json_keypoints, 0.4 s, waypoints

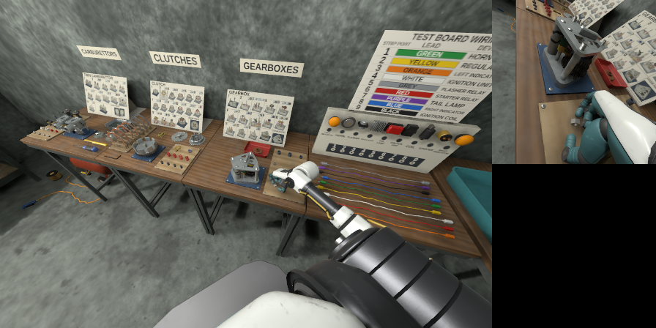R 419 -410 13, -1 10 -100, 100 8 0, 19, tips 17 23 106, 17 71 108, 6 43 74, -10 41 66, -21 39 59. Base. Head -29 46. Camera 62 -44 688, 61 -33 -72, -48 -88 0
{"arm": {"points": [420.3, -421.9, 132.1, 400.1, -411.5, 12.7, 438.6, -408.5, 12.7], "thumb": [17.0, 23.3, 106.5], "index": [17.1, 70.8, 107.6], "middle": [6.2, 43.1, 73.9], "ring": [-10.1, 40.6, 65.6], "little": [-21.3, 39.1, 59.2]}, "base": [0.0, 0.0, 0.000], "head": [-0.499, 0.801]}

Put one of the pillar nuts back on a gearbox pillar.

{"arm": {"points": [416.9, -420.3, 132.4, 396.2, -415.0, 12.8, 434.6, -408.4, 12.7], "thumb": [17.2, 23.0, 105.9], "index": [17.3, 70.8, 107.3], "middle": [6.0, 43.4, 73.5], "ring": [-10.1, 40.5, 65.2], "little": [-21.1, 39.4, 58.4]}, "base": [-0.1, 0.1, 0.000]}
